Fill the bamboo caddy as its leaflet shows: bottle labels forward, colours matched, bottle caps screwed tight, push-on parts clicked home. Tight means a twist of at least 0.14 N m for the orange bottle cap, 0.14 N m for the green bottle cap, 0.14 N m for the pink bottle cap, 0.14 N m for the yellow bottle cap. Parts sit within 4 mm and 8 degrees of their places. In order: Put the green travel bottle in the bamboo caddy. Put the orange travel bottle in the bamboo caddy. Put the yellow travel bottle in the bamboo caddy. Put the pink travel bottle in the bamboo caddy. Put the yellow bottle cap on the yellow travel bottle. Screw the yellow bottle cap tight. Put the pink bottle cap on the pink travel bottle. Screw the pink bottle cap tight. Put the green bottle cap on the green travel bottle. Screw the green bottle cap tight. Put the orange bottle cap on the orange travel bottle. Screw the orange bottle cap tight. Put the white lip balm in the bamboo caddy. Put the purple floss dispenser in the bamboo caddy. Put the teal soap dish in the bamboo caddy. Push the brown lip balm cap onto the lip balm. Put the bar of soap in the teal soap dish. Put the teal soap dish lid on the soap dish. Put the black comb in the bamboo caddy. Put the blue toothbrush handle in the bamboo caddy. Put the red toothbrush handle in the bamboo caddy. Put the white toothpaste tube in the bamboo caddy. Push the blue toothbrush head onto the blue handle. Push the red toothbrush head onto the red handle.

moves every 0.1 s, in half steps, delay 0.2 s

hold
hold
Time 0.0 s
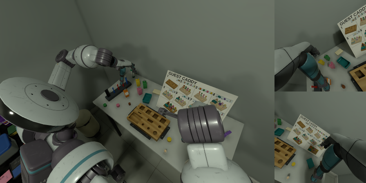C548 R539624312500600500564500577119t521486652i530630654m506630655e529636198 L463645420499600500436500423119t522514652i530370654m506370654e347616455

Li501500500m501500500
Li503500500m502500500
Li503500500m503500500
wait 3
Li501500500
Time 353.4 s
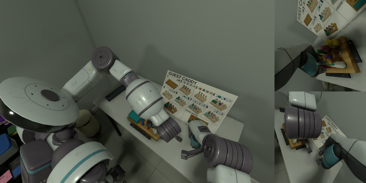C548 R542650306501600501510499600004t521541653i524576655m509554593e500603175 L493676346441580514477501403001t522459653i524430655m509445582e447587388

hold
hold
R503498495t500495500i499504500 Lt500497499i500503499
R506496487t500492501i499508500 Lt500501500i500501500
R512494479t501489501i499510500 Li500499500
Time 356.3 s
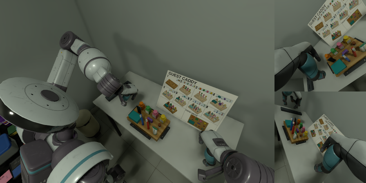C548 R549646293500600501510499600037t521518653i521598655m509554593e492603170 L461651375478597507426488433027t522475653i522409655m508446592e375588444

L421498572490532486500e341660551
Re502500501 L420498570492530487500e332634525
L421498568493530488500
L425496566493528488500
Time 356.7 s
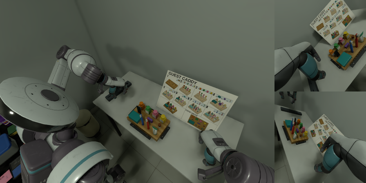C548 R549646293500600501510499600037t521518653i521598655m509554593e492603170 L445651389490599504412493453027t522475653i522409655m508446592e342618455

L434496557495526489500
L445496547497522491500
L467498531497514493500
L488500514
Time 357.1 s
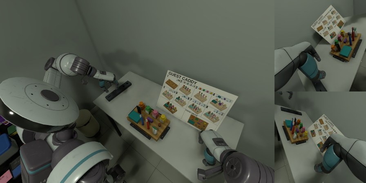C548 R549646293501600501510499600037t521518653i521598655m509554593e492603170 L430650401498600501404499471027t522475653i522409655m508446592e308630448

hold
hold
hold
hold
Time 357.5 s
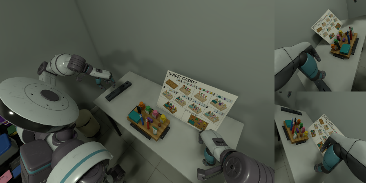C548 R549646293500600501510499600037t521518653i521598655m509554593e492603171 L428650404501600500403501475027t522475653i522409655m508446592e304631447

hold
hold
L500500500
hold
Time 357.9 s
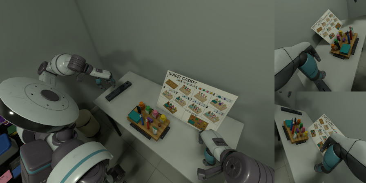C548 R549646293501600501510499600037t521518653i521598655m509554593e492603171 L428650404500600500403500475027t522475653i522409655m508446592e304631447

hold
hold
hold
hold
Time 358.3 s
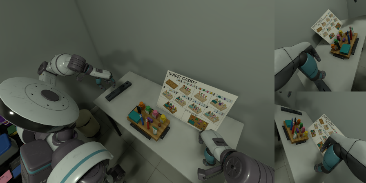C548 R549646293500600501510499600037t521518653i521598655m509554593e492603171 L428650404500600500403500475027t522475653i522409655m508446592e304631447

hold
hold
hold
hold
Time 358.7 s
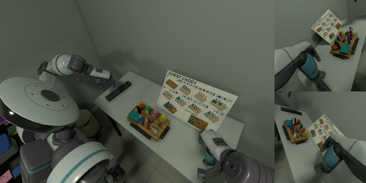C548 R549646293500600501510499600037t521518653i521598655m509554593e492603171 L428650404500600500403500475027t522475653i522409655m508446592e304631447

done
